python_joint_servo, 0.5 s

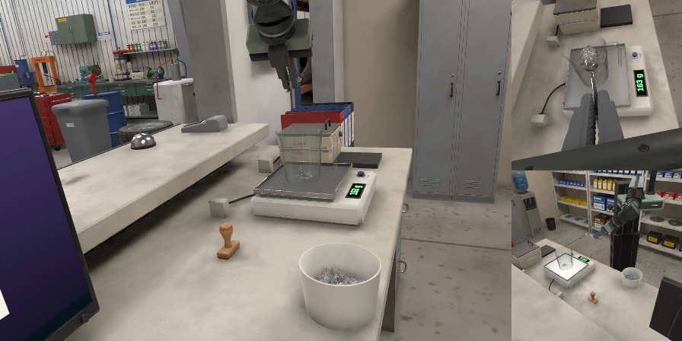R joints 21 171 -47 -100 -81, 584 -410 376, -43 -61 -67, -82 57 0, 6. Torso joints 946. Camera 939 320 450, -32 -90 -30, -93 36 -9
arm.servo_j([0.375, 0.171, -0.828, -1.745, -1.416])
arm.gripper.move(0.006)
torso.move(0.946)

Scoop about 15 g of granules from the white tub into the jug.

arm.servo_j([0.543, 0.204, -0.806, -1.707, -1.441])
arm.gripper.move(0.000)
